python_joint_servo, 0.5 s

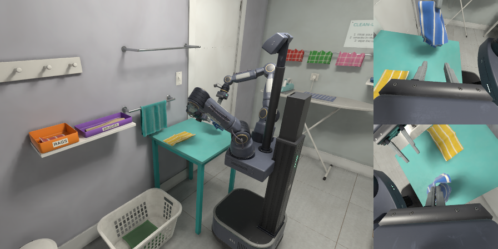R joints 25 20 41 101 -9 58 -44, 450 -115 253, 8 46 -89, 88 -45 -15, 2. L joints 38 35 48 112 11 39 -91, 428 53 190, 4 -79 -61, -100 -6 2, 43. Torso joints 441. Base. Camera -467 1231 796, 62 -67 -40, -73 -68 1
right.servo_j([0.430, 0.351, 0.710, 1.757, -0.148, 1.008, -0.774])
right.gripper.move(0.002)
left.servo_j([0.656, 0.611, 0.840, 1.952, 0.191, 0.678, -1.591])
left.gripper.move(0.043)
torso.move(0.441)
base.move(0.000, 0.000, 0.000)

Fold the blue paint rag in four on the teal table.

right.servo_j([0.569, 0.424, 0.831, 1.646, -0.072, 1.145, -1.169])
right.gripper.move(0.003)
left.servo_j([0.821, 0.791, 0.993, 1.969, 0.293, 0.658, -1.783])
left.gripper.move(0.046)
